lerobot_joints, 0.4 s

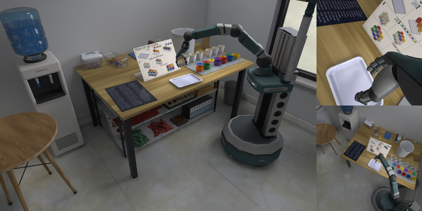R joints 12 41 63 62 27, 692 -100 910, -26 33 -91, 75 -52 -41, 61, tips 15 8 125, 21 85 126, 4 83 126. Torso joints 477. Base. Camera 919 1623 1678, 0 -83 -56, -100 3 -4
{"j1.pos": 11.6, "j2.pos": 41.1, "j3.pos": 62.6, "j4.pos": 62.1, "j5.pos": 27.1, "grip.pos": 64, "thumb_x.pos": 15.2, "thumb_y.pos": 8.1, "thumb_z.pos": 124.8, "index_x.pos": 21.0, "index_y.pos": 85.3, "index_z.pos": 125.6, "middle_x.pos": 4.3, "middle_y.pos": 82.9, "middle_z.pos": 125.6, "t1.pos": 476.7, "forward.pos": 0.0, "left.pos": 0.0, "turn_left.pos": 0.0}

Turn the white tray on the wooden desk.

{"j1.pos": 14.3, "j2.pos": 47.5, "j3.pos": 53.1, "j4.pos": 70.6, "j5.pos": 33.4, "grip.pos": 48, "thumb_x.pos": 15.3, "thumb_y.pos": 18.9, "thumb_z.pos": 124.8, "index_x.pos": 21.0, "index_y.pos": 77.8, "index_z.pos": 125.6, "middle_x.pos": 4.3, "middle_y.pos": 74.2, "middle_z.pos": 125.6, "t1.pos": 476.6, "forward.pos": 0.3, "left.pos": 0.0, "turn_left.pos": 0.0}
